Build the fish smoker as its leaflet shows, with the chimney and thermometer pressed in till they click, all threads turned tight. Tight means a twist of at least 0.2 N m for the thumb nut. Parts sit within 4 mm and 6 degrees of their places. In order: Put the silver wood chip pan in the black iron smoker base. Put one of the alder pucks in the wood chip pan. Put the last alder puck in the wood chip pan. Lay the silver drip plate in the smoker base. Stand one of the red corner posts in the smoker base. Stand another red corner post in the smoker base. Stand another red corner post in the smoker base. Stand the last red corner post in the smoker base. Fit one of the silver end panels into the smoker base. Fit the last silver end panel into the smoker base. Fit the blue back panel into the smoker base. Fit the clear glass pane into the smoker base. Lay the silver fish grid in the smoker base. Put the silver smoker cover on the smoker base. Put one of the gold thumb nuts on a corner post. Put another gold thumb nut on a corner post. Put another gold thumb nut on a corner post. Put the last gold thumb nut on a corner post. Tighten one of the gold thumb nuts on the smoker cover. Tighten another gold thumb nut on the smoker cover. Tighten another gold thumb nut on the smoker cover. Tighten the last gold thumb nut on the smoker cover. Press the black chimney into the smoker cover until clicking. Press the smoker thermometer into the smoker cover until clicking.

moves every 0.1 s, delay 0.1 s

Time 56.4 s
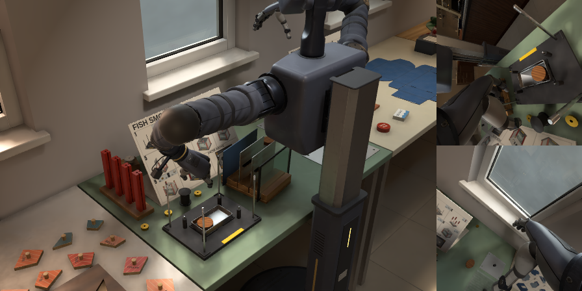C532 R548649683500600500425500566096t515474614i521621615m504621616r487621612l471618592e629633708 L480727569502586551408482534046t515495624i515412625m506457574r490460566l478461559e475637492

L499471558505525496500
L506473559503524497500
L515477559501521498500
L522480559500518499500e464540577
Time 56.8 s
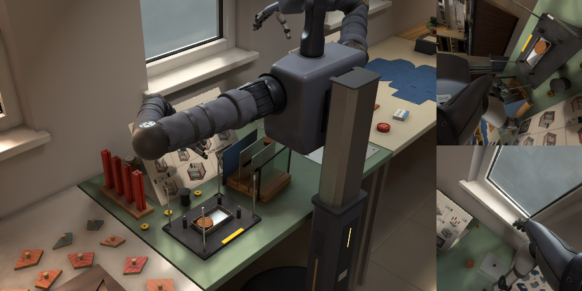C532 R548649683500600500425500566096t515474614i521621615m504621616r487621612l471618592e629633708 L480714593527582551426483565046t515495624i515412625m506457574r490460566l478461559e455658510

L527484558500516499500e473530582
L531486556499514500500e482521584
L535489554499512501500
L538492553499511502500
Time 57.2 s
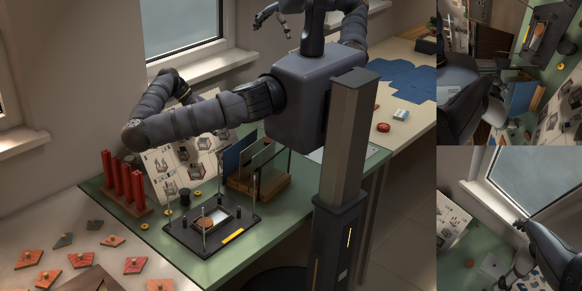C532 R548649683500600500425500566096t515474614i521621615m504621616r487621612l471618592e629633708 L491706618540582542444485582046t515495624i515412625m506457574r490460566l478461559e442672545

L540494551498509502500
L541496550498508503500e516500577
L542499549498507503500e522496572
L544501548498506503500e529496568
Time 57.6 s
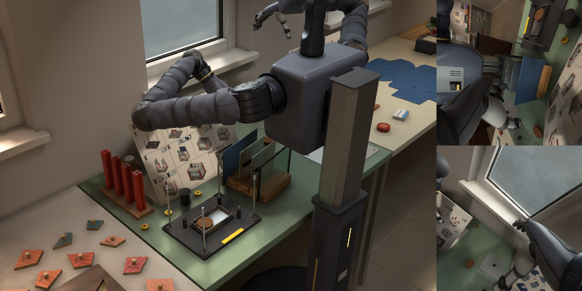C532 R548649683500600500425500566096t515474614i521621615m504621616r487621612l471618592e629633708 L508704640543584533458487590046t515495624i515412625m506457574r490460566l478461559e445675581

L545505547498504504500e535496563
L545508546498503504500e540496558
L544513545497502504500e544497552
L543519543497501504500e548497547
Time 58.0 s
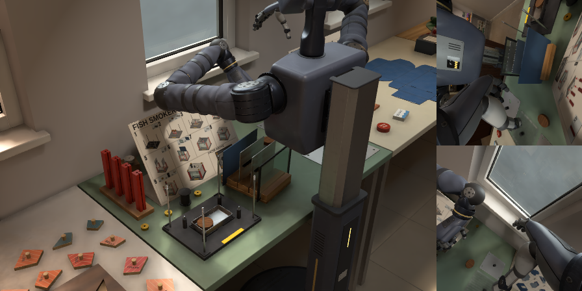C532 R548649683500600500425500566096t515474614i521621615m504621616r487621612l471618592e629633708 L527706661540588525466489593046t515495624i515412625m506457574r490460566l478461559e460673610

L539526539497500504500e546497537
L533533533497498503500e543503528
L525542525497495502500e537512519
L518550518497493502500
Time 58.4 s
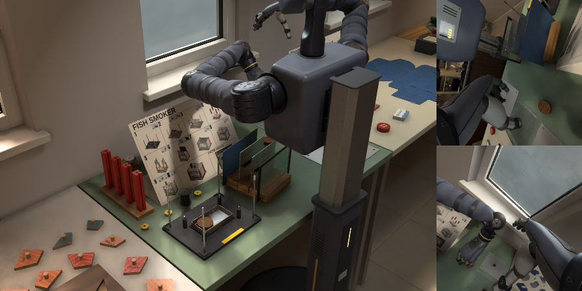C532 R548649683500600500425500566096t515474614i521621615m504621616r487621612l471618592e629633708 L545717677535592519466493594046t515495624i515412625m506457574r490460566l478461559e481673627

L510554510497492501500
L504554504497492501500
L500548500498492500500
L499539499499493500500e505518495
